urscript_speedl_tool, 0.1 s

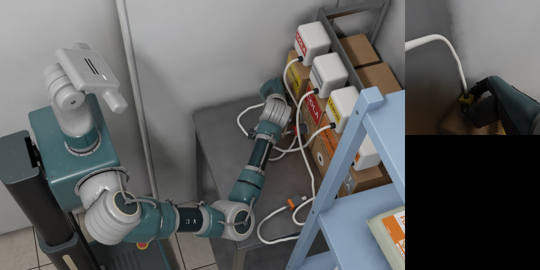R 245 1436 976, 58 72 37, -53 -1 85, 19, tips 26 30 123, 25 67 127, 7 62 125, -10 43 56, -22 42 51. Base. Camera 1498, 0 86 51, 100 0 0

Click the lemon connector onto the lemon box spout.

speedl(in_tool([-0.001, -0.003, 0.001, 0.01, 0.03, 0.02]), a=5)
rq_move(243)
set_thumb([-0.001, -0.188, 0.168])
set_index([0.025, 0.135, 0.083])
set_middle([0.008, 0.103, 0.072])
set_ring([0.000, 0.000, 0.000])
set_little([0.000, 0.000, 0.000])
set_base([0.000, 0.000, 0.00])
